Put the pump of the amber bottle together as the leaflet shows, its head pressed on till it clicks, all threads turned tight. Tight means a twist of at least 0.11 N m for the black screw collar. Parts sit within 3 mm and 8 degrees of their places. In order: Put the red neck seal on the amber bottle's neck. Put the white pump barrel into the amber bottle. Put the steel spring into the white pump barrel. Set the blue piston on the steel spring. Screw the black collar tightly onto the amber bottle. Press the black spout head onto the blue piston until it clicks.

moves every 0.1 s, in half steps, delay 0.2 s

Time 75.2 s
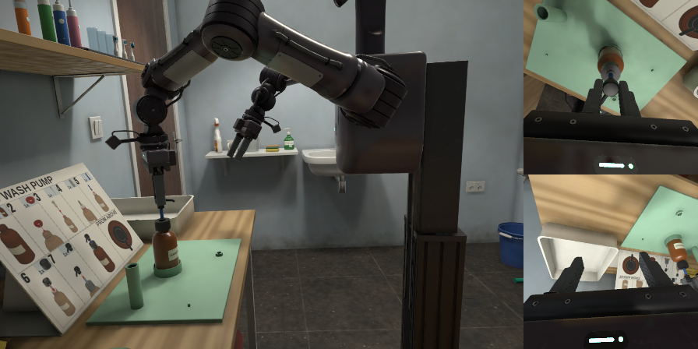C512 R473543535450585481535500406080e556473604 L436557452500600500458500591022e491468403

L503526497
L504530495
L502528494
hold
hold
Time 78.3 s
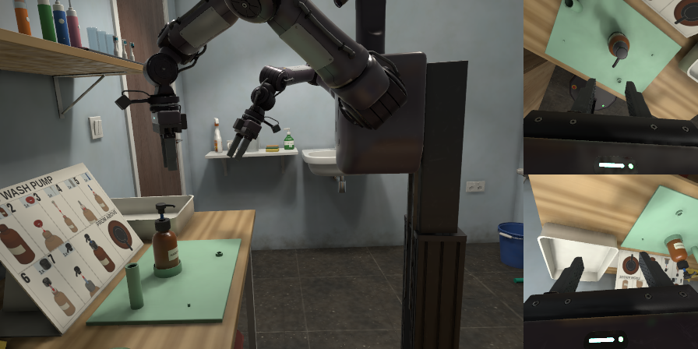C512 R473543535450585481535500406080e556473604 L445534450500600500458500591042e501453401

hold
hold
hold
hold
hold
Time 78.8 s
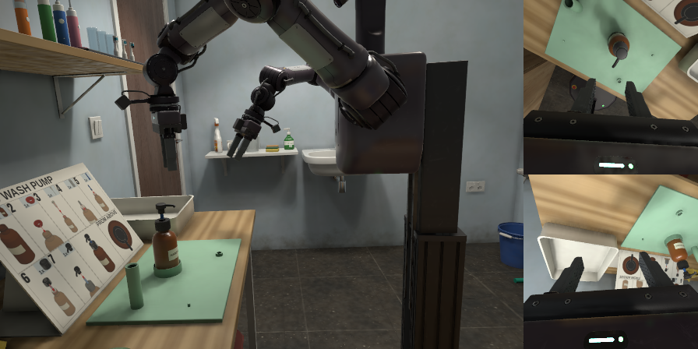C512 R473543535450585481535500406080e555473604 L445534450500600500458500591042e501453401

hold
hold
hold
hold
hold
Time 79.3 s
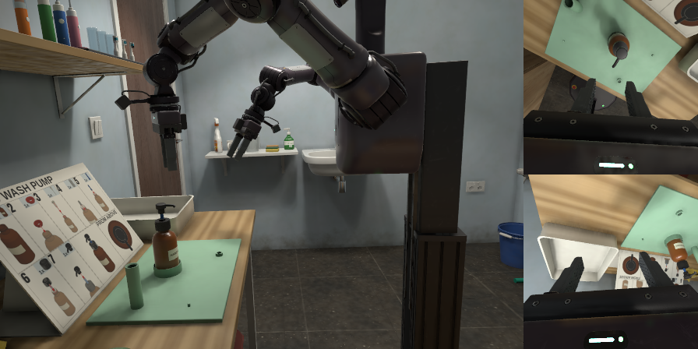C512 R473543535450585481535500406080e555473604 L445534450500600500458500591042e501453401

done
